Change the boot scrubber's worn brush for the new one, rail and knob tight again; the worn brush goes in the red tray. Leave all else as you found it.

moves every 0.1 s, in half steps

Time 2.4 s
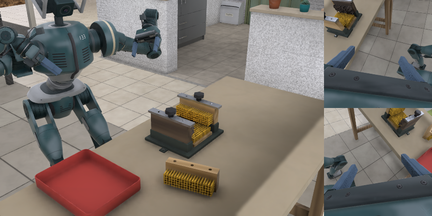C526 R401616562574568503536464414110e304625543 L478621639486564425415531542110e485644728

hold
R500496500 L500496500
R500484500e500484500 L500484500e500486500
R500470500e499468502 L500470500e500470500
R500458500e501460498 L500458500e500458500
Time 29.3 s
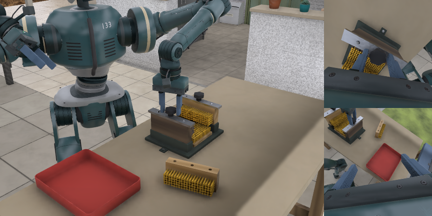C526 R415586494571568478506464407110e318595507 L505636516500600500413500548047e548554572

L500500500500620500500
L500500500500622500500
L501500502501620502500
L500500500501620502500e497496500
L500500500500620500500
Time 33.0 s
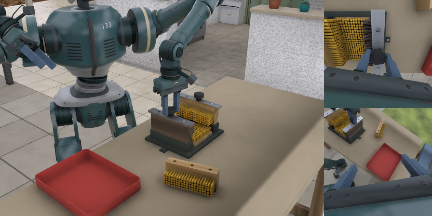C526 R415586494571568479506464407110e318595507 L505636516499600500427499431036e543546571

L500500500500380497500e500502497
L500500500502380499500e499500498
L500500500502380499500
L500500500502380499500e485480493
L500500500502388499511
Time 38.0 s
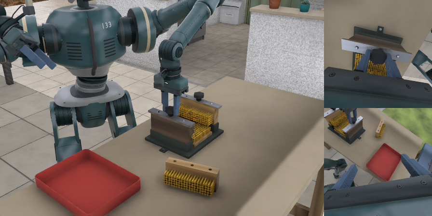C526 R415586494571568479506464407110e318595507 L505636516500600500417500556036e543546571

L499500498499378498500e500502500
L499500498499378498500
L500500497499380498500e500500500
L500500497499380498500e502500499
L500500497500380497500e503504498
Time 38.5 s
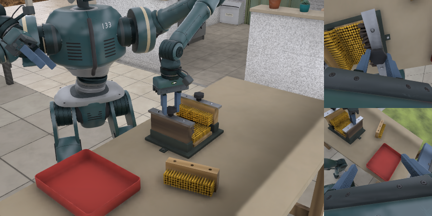C526 R415586494571568479506464407110e318595507 L504636516499600500414499449036e543546571

L500500497500380497500e499498498
L502500499500378497500e493494498
L502498499500378497500e496496498
L502498499502380499500
L502498499500380500500e488482497
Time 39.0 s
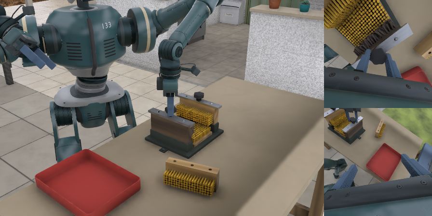C526 R415586494571568479506464407110e318595507 L504635516500600500497500400036e542545571

L500496500499388498500
L500496500499428498500
L500500500500474500500
hold
hold
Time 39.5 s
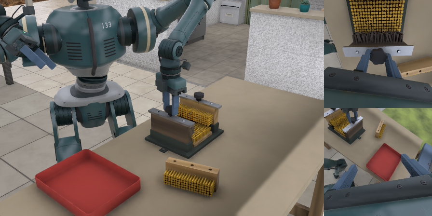C526 R415586494571568479506464407110e318595507 L504635516500600500558500419036e540541571

R523504498503506500460 L501482502
R549510496506512501460 L508464504500502500500
R580520501510518503460 L533462515500514500500e523506548
R602530507511524502460 L561470530500526500500e539522571
R613538519511526502463 L582488542501534502500e546534583
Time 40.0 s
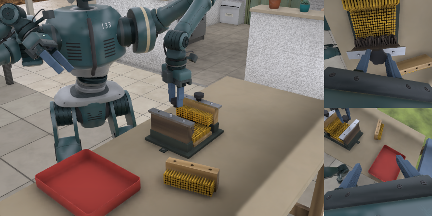C526 R431590494567570474494470405082e336596493 L511628519500600500550500413036e544542581

R611546533511526502500 L594502548500538500500e545544589
R602554545512526499500 L597508548500540500500e542556588
R593560553512526496500 L597510548502540499500e534562584
R586562556512526496500 L599510547502540499500
R578560557512526496500 L599508547499540498500
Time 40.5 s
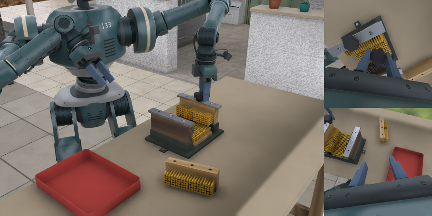C526 R458604506560572467471481406054e371598484 L538629532499600500516500401036e554558604

R575556552512526496500e610508509 L599508547499540498500
R576554546511526495500e598498513 L599512547500538497500
R581550540510526493500e599484520 L597522545502538499500
R587548538510526493500e598488525 L592534542502538499500
R590546536510526493500e595486532 L581550537499532498500
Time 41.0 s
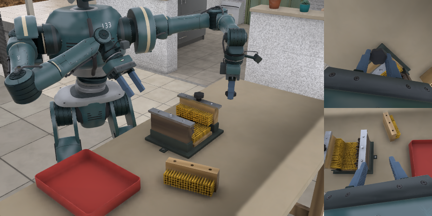C526 R480619519555573460448492415054e400597488 L563634545499600500480500402036e556580620

R588544532510524493500e585488535 L568562532499526498500
R572536527507518492500e565496532 L553574526500520497500
R550524518505512494500e546494526 L540582518502514499500
R523510508505506496500 L523584511500508500500
R507504502 L512582506499506498500
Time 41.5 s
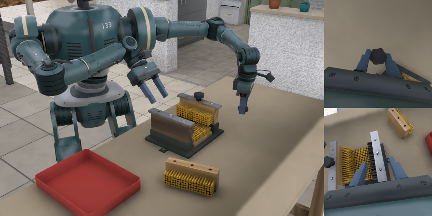C526 R496627525552573456436500423054e415595495 L576655551499600500464500407036e555590623

L506564501499502498500e512428469
R499500498500500500500 L503544500
L499534498
R500500500 L502524499
L500512500
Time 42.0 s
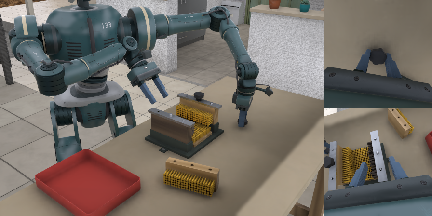C526 R496627525552573456436500423054e415595495 L577667551500600500462500407036e557577615

hold
hold
hold
hold
R513512491
R525524480
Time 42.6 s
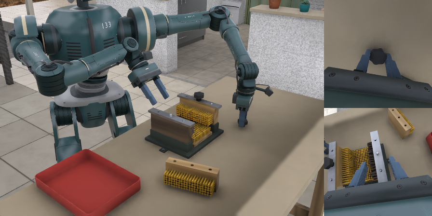C526 R498628523552573456436500423054e415596495 L577667551500600500462500407036e557577615

R533534474
R534536472
R528534477
R523528484
R518522487
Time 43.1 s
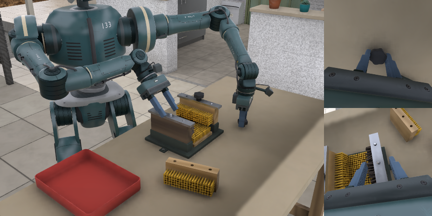C526 R505637518552573456436500423054e416599497 L577667551500600500462500407036e557577615

R513518488
R507512492
hold
hold
R502500499500500500460
R502500499500500500460
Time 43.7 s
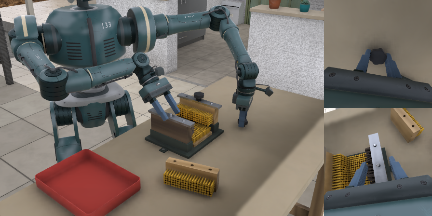C526 R506639517552573456436500423050e416600497 L577667551500600500462500407036e557577615

R502500499500500500460
R500500500500500500460
hold
hold
hold
hold
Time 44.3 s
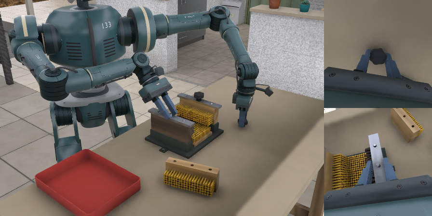C526 R506639517553573456436500423027e416600497 L577667551500600500462500407036e557577615

R502486499
R502472499
R500460500
R492458496
R466482478500506500500
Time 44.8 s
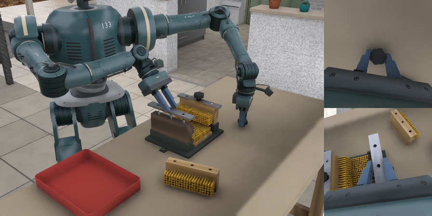C526 R505631516553573457436500423027e416597496 L577667551500600500462500407036e557577615

R441514456500512500500
R427538447500514500500
R424550447500514500500
R424554449500514500500
R425556448501514502500
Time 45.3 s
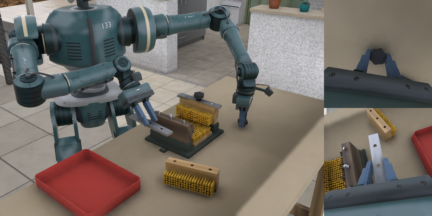C526 R487640503547573450427501431027e398602488 L577667551500600500462500407036e557577615

R430562452500512503500e431522486
R439568458498510501500e437522492
R457574472500508500500
R477576485
R490564493500502500500
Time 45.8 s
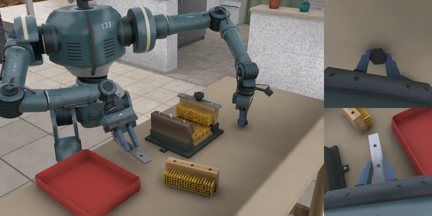C526 R473659494543573447422500438027e384610487 L577667551500600500462500407036e557578615

R498544497
R502530499
R503524500
R501514502
hold
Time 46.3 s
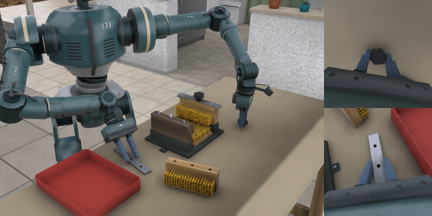C526 R473667494543573446422500438027e383614489 L577667551500600500462500407036e557578615

hold
R500504500501500502520
hold
hold
hold
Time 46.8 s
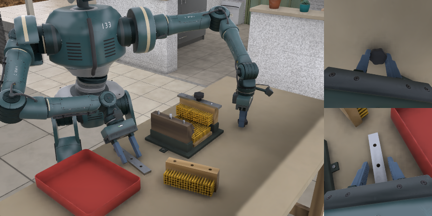C526 R472667494542573447422500438047e383614489 L577667551500600500462500407036e557578615

hold
hold
R500490500
R500472500
R502448499e503468488
R502428499
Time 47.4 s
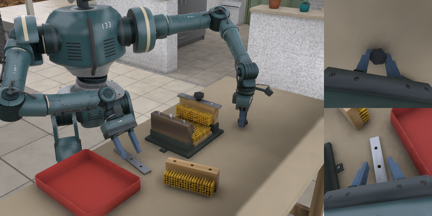C526 R472661494543573447422500438047e384611488 L577667551500600500462500407036e557578615

R504416502
R506412505
R512414513500498500500
R521416522500494500500e528454494
R534424537500492500507
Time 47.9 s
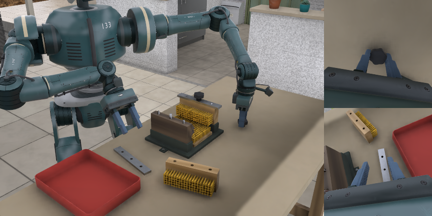C526 R475638496544573447423500436047e387600485 L577667551500600500462500407036e557578615

R549436554499490498500
R561454567497486500500
R570470575497484500500
R574492577498484497500
R576514571498484497500
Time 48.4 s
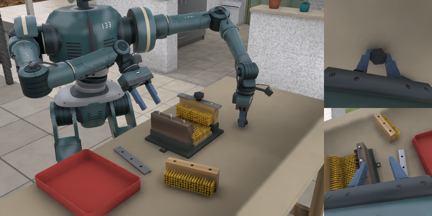C526 R491627514551571452432500427054e407595491 L577667551500600500462500407036e557578615

R565536549499488498500
R547554517
R531556492500496500500
R524546482
R521532482
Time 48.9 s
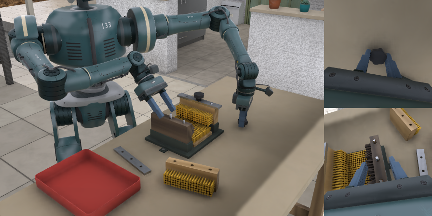C526 R503639519554571455436500423054e415600496 L577667551500600500462500407036e557578615

R520526483
R516520488
R508510494
hold
hold
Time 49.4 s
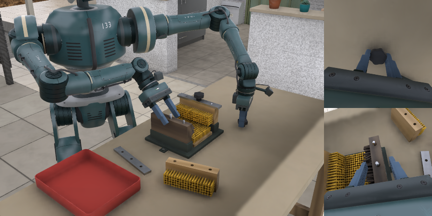C526 R506643517554571455436500423054e416602497 L577667551500600500462500407036e557578615

R500500500500500500460
R502500499500500500460
R502500499500500500460
R502500499500500500460
R500500500500500500465
